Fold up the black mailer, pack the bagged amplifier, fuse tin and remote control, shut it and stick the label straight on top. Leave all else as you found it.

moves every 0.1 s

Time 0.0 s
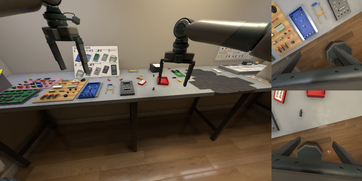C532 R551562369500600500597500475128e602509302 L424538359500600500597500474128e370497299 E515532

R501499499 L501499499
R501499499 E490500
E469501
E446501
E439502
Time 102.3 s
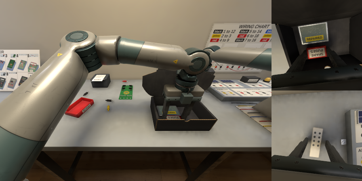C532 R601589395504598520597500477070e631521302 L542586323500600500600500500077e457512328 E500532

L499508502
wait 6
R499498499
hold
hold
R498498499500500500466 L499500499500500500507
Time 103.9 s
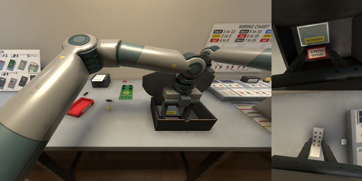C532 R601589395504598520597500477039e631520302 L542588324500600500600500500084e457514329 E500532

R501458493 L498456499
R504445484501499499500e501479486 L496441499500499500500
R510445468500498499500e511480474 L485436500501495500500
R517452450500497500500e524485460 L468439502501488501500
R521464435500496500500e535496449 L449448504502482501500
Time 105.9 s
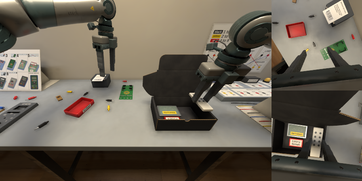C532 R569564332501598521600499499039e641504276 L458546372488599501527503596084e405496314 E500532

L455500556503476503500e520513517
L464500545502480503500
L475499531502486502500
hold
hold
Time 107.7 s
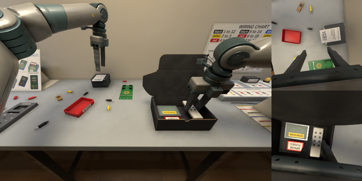C532 R566580333500598521600500499039e641508280 L443546390484599500500500600084e412500319 E500532

R499537498e503515510
R499522498e502509506
hold
hold
hold
hold
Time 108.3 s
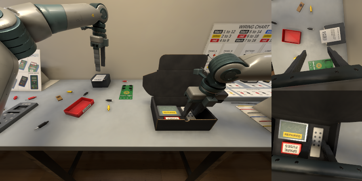C532 R566588333500598521600500500039e642512282 L443546390484599500500500600084e412500319 E500532

R499499499500500500510
R499499499500500500507
hold
hold
R500491499
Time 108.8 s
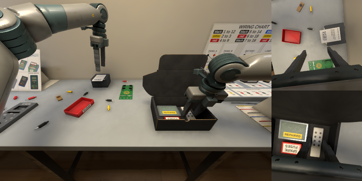C532 R566588333500598521600500500046e642512282 L443546390484599500500500600084e412500319 E500532

R500476499
R500458499500499500500
R499443498500497500500
R499438495498490498500e493478489
R500443490496477495500e493481492
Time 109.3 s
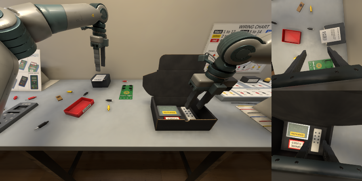C532 R566572332499598521600500503046e641507279 L443546390484599500500500600084e412500319 E500532

R502456486493464493500e494488498
R503472483492456491500e496496503
R504482482491452491500e496500507
R505487481491450490500e495501509
R505488480490449490500e495501510
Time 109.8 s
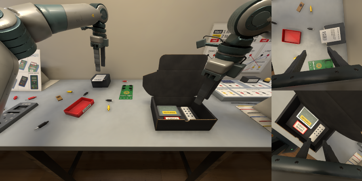C532 R568559326502599510580493559046e640504278 L443546390484599500500500600084e412500319 E500532

R505489480490449490500e494500511
R505488481491450491500e493499511
R505488482491452491500e493499511
R505490485492457492500e493499511
R504492487493465493500e493499509
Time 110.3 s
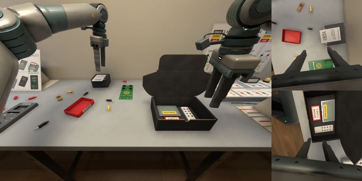C532 R570554319511599501521496598046e637504282 L443546390484599500500500600084e412500319 E500532

R503494491495476495500
hold
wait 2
R499499499
hold
hold
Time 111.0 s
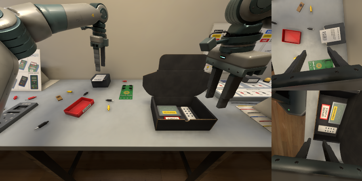C532 R571553317515599500500500600046e636503283 L443546390484599500500500600084e412500319 E500532

B496495500
B489485500
B481474500
B474465500
B468457500
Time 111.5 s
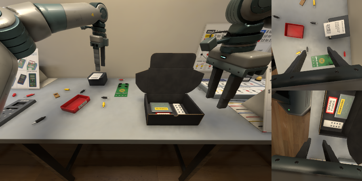C532 R571553316516599500500500600046e635503284 L444546390484599500500500600084e410499320 E500532

B464451501
B462448501
B461448500
B462450500
B465453500
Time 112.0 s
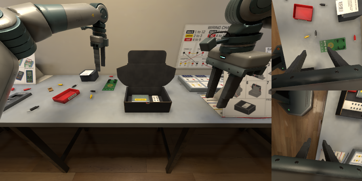C532 R571553317515599500500500600046e633503285 L443546390484599500500500600084e409500321 E500532

B469459500
B475467500
B482476500
B490486500
hold
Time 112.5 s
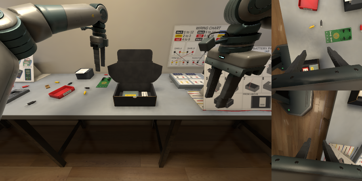C532 R570553317515599500500500600046e635503284 L443546391484599500500500600084e411500320 E500532

hold
hold
hold
hold
hold
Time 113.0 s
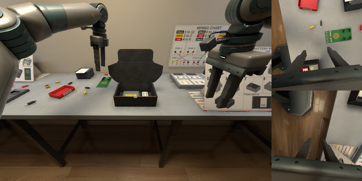C532 R571553317515599500500500600046e636503283 L443546390484599500500500600084e412500319 E500532

hold
hold
R495497516500500500484e491496509
R491495534e482488514
R485493557e470485526
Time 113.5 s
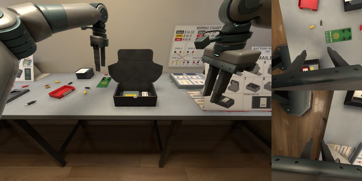C532 R569552323515599499500501600030e634502285 L443546390484599500500500600084e412500319 E500532

R482492572e462487535
R479491582e453484538
R479491586e447485540
R479490587e443490542
R479490586e440498546
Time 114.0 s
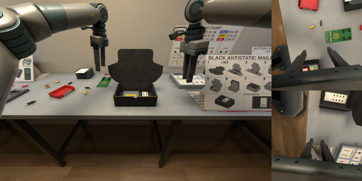C532 R561549357515599498500502600030e615496300 L443546390484599500500500600084e412500319 E500532

R479490585e436505547
R480491582e433509546
R483492570e438511539
R487494553e448511530
R492496531
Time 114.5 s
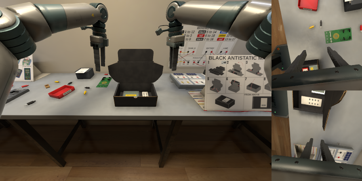C532 R554546386515599498500502600030e590498316 L443546390484599500500500600084e412499319 E500532

hold
R499498504502500499500
hold
hold
hold
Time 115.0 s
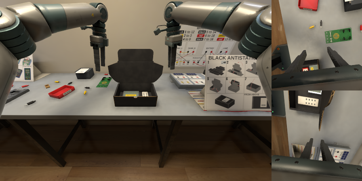C532 R553545389516599500500500600030e586499318 L443546390484599500500500600084e412499319 E500532

hold
hold
R501500499
R502500499
hold
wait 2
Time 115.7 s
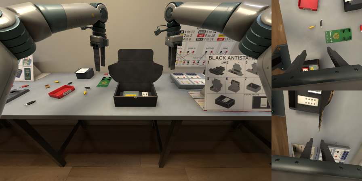C532 R554546389516599500500500600030e587499318 L443546390484599500500500600084e412499319 E500532

hold
R488499496 L511498496500503500460
R476499494 L523497494501505500460
R465499494 L533497493501505500460
R463499495 L535498494500503500481
R464499497e471500507 L533499496
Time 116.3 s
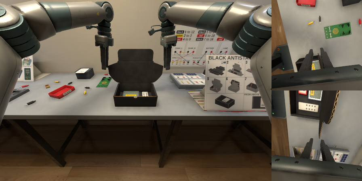C532 R544545388516599500500500600030e581499320 L452545389484599501505500600030e416499319 E500532

R469499499e473500506 L529500497
R479499499 L520500498
hold
L503499498
hold
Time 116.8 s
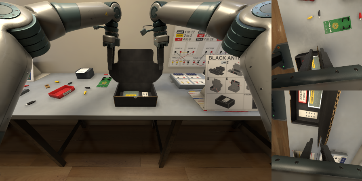C532 R536545388516599500500500600030e575498321 L460546388484599500505500600030e422499321 E500532

hold
hold
R499499502500500500470 L499499501501497500471
R499499505500501500500 L498499503501494500500
R498499503500506500500 L498499501500489500500
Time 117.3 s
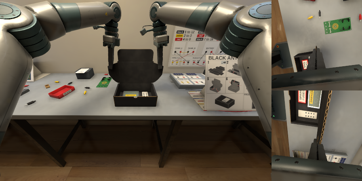C532 R536545389516599500501500600002e574498321 L460546389484599500501500600002e422499321 E500532

R498499497500513500500 L499499497500483500500
R498499490500524500500 L501499491500474500500
R497499486501534500500e497498499 L503499486500465500500
R495499483501543500500e496497498 L506499483500458500500
R492499482500548500500e495497498 L509499482500453500500
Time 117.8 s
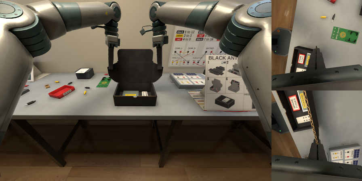C532 R535545385514599494542500591002e573498321 L460545385486599494458500591002e423498321 E500532

R489499483500551500500e494498499 L511499482500450500500
R487499484500552501500e494496499 L514499483500448500500
R484500485501552501500e496495497 L516500485501448500500e504493496
R483500486502551501500e500493495 L517500486502449499500e501491494
R483501487505549502500e507489492 L517501487504451498500
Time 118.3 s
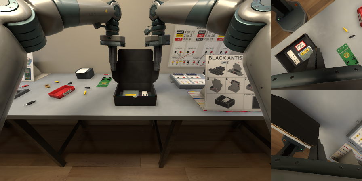C532 R529546379506599487592499539002e572495319 L466546379494599487408499539002e423495318 E500532

R483503488507545502500e513487487 L517503487507455498500
R485506486512539503500e523481479 L515506486512461497500
R488509484517531504500e531476472 L512509483517468496500
R493513481522520504500 L507513480522480496500
R497516479526510503500 L503516478526490497500
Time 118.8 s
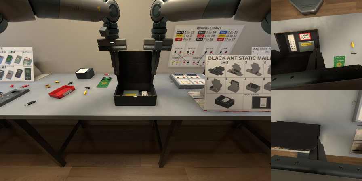C532 R524549373499600508600501493002e583486309 L472549373501600509400502493002e413485308 E500532

R499520478530504501500 L500521478530496499500
R501524477533501500500 L499524478532499500500e467479459
R501527478533500500500e526486468 L498527478533500500500e472488469
R501527479532500500500e521496483 L498527480532500500500e477498483
R501525485529500500500e512502494 L499526484529500499500e486502494
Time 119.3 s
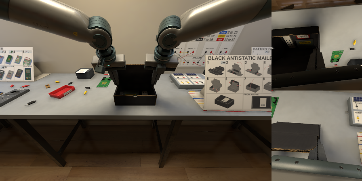C532 R523560365499585553600505494002e596477294 L472560365501585553400505494002e399477293 E500532

R501522489525501501500 L500523489525499499500e493507504
R500516493519501501500 L500517492518499499500e497510510
R500510495512501500500 L500511495512500499500e496513514
R500505498507500500500 Le496510511
hold
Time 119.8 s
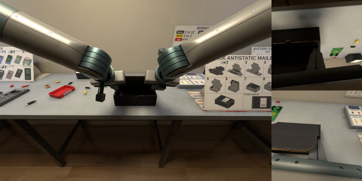C532 R524566362499571570600507495002e596477293 L472566362501571571400507495002e397480295 E500532

hold
hold
hold
L500499500500500500510
hold
L500499499
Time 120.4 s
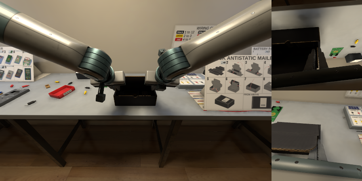C532 R524566362499571571600507495002e596477293 L472566362501571571400507495012e397481295 E500532

hold
L500495495
L500487487
L496478479
L487473476
L476472484498502499500
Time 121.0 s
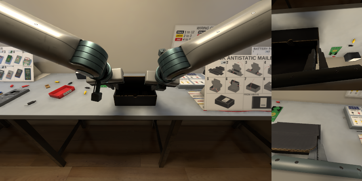C532 R523566362498571571600507495002e596477293 L470560357501570571400507495012e394478290 E500532

L469471502493507497500
L473471520487512496500
L488471536481518494500e458542512
L505474544478522492500
L526483548476525492500
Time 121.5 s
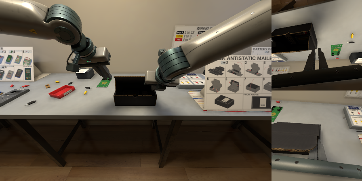C532 R524566362499571571600507495002e596477294 L463549365517582554401514510012e377490288 E500532

L543492548476526491500
L557500544477525492500
L563505540479522492500
L566509531483518494500
L566512524486515495500
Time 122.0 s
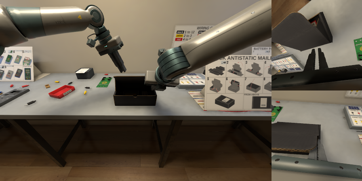C532 R523566362499571571600507495002e596477293 L483548383539591515412532534012e397502314 E500532

L558512516490512496500
L547510511493509497500
L529506506496505498500
hold
hold
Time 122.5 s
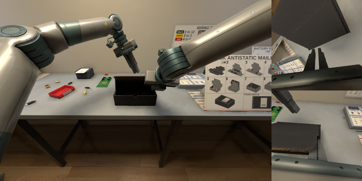C532 R523566362499571571600507495002e595477293 L500552389544590500418540541012e416509326 E500532

L501499499
hold
hold
L500506500500500500540
L499513501500500500540
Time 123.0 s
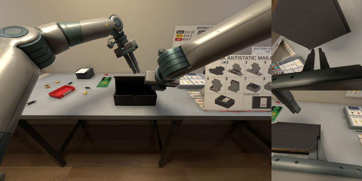C532 R523566362499571571600507495002e596477293 L501553389544590500418540541032e416509326 E500532

L499520502500500500540
L499522502500500500540e498509504
L500523502500500500540
L499523500500500500538
L500523499
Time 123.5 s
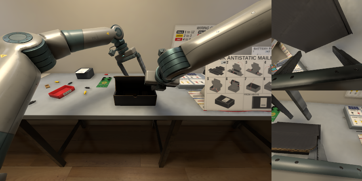C532 R524566362499571571600507495002e596477293 L501563390544590500418540541124e415513327 E500532

L499523497
L500520494
L500516492
L500509493
hold
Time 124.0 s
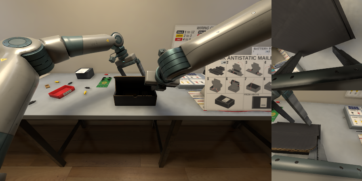C532 R524566362498571571600507495002e596477293 L501569388544590500418541540124e411516328 E500532

hold
hold
R500499500500500500510
hold
R500498498
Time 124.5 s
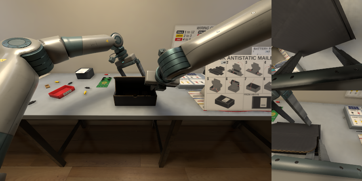C532 R524566362499571571600507495012e596477293 L501569388545589500418541540124e411516328 E500532

R501493488e505500497
R499486477e510502496
R489480468e501496493
R476476465
R460474465
